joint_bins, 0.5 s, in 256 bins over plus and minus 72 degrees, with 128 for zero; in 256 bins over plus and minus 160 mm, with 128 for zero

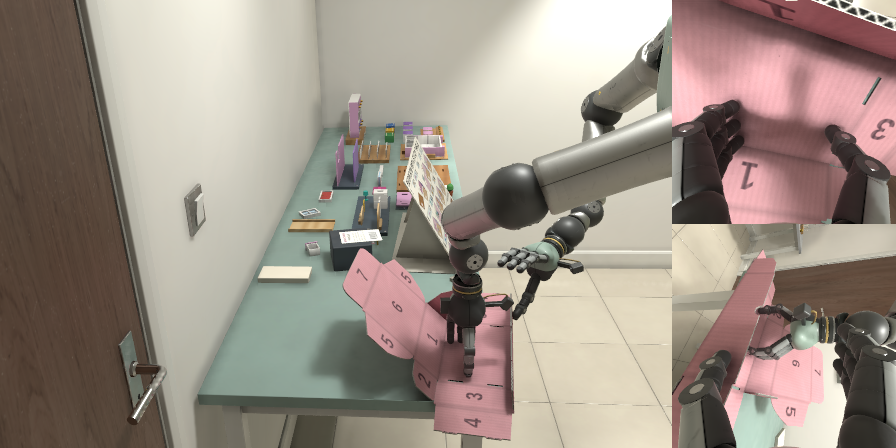R joints 30 59 -105 108 33 13 39, 367 -85 122, 51 83 -24, 13 20 97, 122, tips 0 -73 144, 23 68 147, 0 67 147, -23 68 147. L joints 70 9 -112 76 -61 -14 78, 467 23 20, 0 0 -100, -18 98 0, 99, tips 0 58 145, 23 -57 146, 0 -58 146, -23 -56 146. Torso joints 885. Base. Camera 429 1162 814, 24 -89 -40, -97 -24 -5

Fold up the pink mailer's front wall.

135 123 130 120 119 126 135 229 128 130 128 128 128 128 128 128 128 128 128 128 128 128 128 128 128 128 128 200 128 129 128 128 128 128 128 128 128 128 127 128 128 128 128 128
